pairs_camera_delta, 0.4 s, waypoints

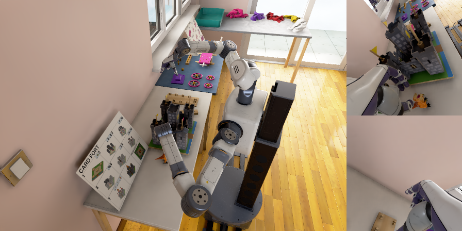R -32 -291 1542, 2 75 66, -93 -23 29, 70, tips 15 -12 123, 16 101 125, 7 44 75, -9 40 66, -21 39 59. L -39 151 1209, 2 75 66, 14 65 -75, 27, tips 15 -26 124, 24 -68 125, 7 -68 125, -10 -40 66, -22 -39 59. Base. Camera 1060, -2 -76 -65

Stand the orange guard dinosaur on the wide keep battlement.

R: position x=+0 y=+0 z=+0 grip=+1 thumb thumb_x=+0 thumb_y=+0 thumb_z=+0 index index_x=+0 index_y=+3 index_z=-1 ring ring_x=+0 ring_y=+0 ring_z=+0 little little_x=+0 little_y=+0 little_z=+0 | L: position x=+1 y=+37 z=+30 rotation rx=-0.1 ry=-0.1 rz=-0.2 grip=-9 thumb thumb_x=+0 thumb_y=-5 thumb_z=+0 index index_x=+0 index_y=+4 index_z=+1 middle middle_x=+0 middle_y=+6 middle_z=+0 ring ring_x=+0 ring_y=-1 ring_z=-1 little little_x=+1 little_y=+0 little_z=-1 | base forward=+0 left=+0 turn_left=+0.0
